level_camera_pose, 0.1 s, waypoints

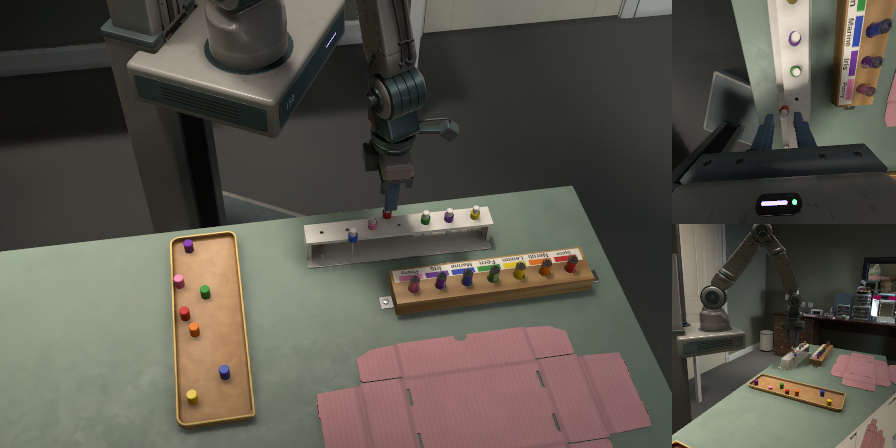R 92 990 913, 0 100 0, 14 0 -99, 28. Base. Camera 1091, 0 76 65, 100 0 0
R523747478500600500514500401028 B500500500

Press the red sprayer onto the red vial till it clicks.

R523753478500600500513500401028 B500500501
